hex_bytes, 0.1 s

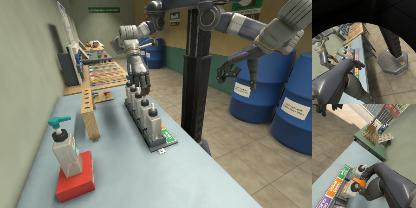R -61 225 553, 0 100 0, 33 0 -94, 16, tips 16 30 124, 24 61 125, 7 62 125, -10 43 56, -22 42 51. L 275 186 487, 1 100 0, 62 0 -79, 94, tips 15 8 124, 24 -101 125, 6 -101 125, -10 -40 66, -21 -39 60. Base. Camera 1222, -2 46 89, 100 5 0

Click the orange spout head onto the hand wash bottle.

7F77FB81F800800800FC680080080080080080080080080080080080080080080080080080080080080005D800800800800800800800800800800800800800800800800800800
